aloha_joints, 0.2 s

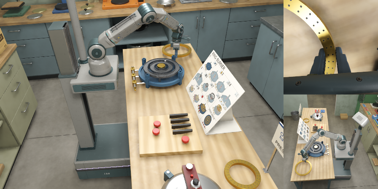R joints -5 55 32 80 -33 54 57, 616 242 40, -1 -2 -100, -21 -98 2, 19. Torso joints 556. Base. Camera 313 -1391 922, 1 80 -60, 100 -5 -5
[-0.085, 0.966, 0.550, 1.396, -0.572, 0.951, 0.997, 0.17, 0.556, 0.000, 0.000, 0.000]

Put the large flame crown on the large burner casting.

[-0.071, 0.958, 0.561, 1.409, -0.564, 0.932, 0.992, 0.00, 0.556, 0.000, 0.000, 0.000]
